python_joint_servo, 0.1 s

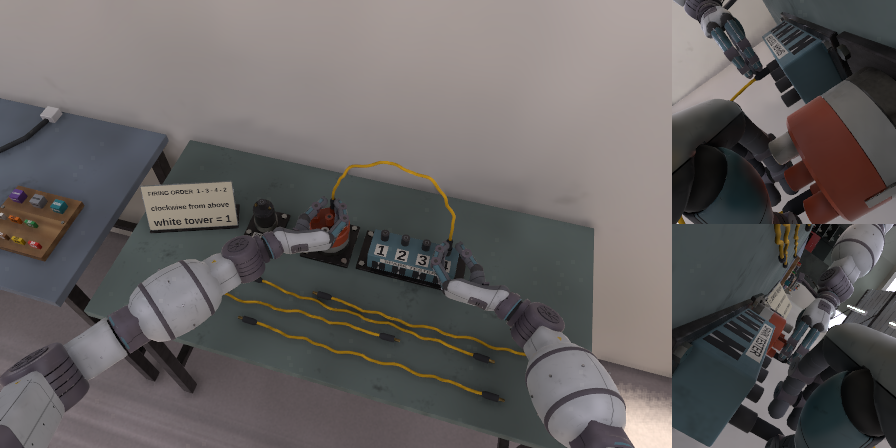R joints 55 49 -68 70 1 46 -33, 808 -242 122, 91 42 0, -42 91 0, 16, tips 22 40 154, 34 76 154, 9 76 155. L joints 42 32 -47 84 -24 9 -24, 839 70 141, 99 -10 0, 10 99 0, 17, tips 21 -39 153, 34 -76 155, 9 -76 154. Torso joints 551. Camera 143 -172 1149, 53 17 -83, 29 -96 -2
right.servo_j([0.965, 0.849, -1.193, 1.224, 0.015, 0.803, -0.568])
right.gripper.move(0.016)
right.move_thumb(0.022, 0.040, 0.154)
right.move_index(0.034, 0.076, 0.154)
right.move_middle(0.009, 0.076, 0.155)
left.servo_j([0.730, 0.551, -0.828, 1.471, -0.412, 0.150, -0.415])
left.gripper.move(0.017)
left.move_thumb(0.021, -0.039, 0.153)
left.move_index(0.034, -0.076, 0.155)
left.move_middle(0.009, -0.076, 0.154)
torso.move(0.551)

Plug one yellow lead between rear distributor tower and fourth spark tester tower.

right.servo_j([0.939, 0.900, -1.180, 1.297, 0.023, 0.785, -0.571])
right.move_thumb(0.022, 0.040, 0.153)
right.move_index(0.033, 0.076, 0.155)
left.servo_j([0.705, 0.589, -0.833, 1.549, -0.409, 0.110, -0.406])
left.move_index(0.033, -0.076, 0.155)
left.move_middle(0.008, -0.077, 0.154)
